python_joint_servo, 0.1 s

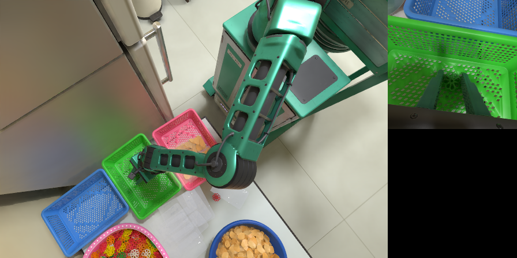R joints -36 100 -46 83 -21 -32 -134, 967 -1 23, 56 3 -83, 6 -100 0, 38. Camera 709 133 1088, -11 -15 -98, -81 58 0
arm.servo_j([-0.634, 1.745, -0.809, 1.449, -0.367, -0.552, -2.335])
arm.gripper.move(0.038)

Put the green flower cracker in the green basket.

arm.servo_j([-0.635, 1.743, -0.807, 1.451, -0.363, -0.549, -2.330])
arm.gripper.move(0.057)
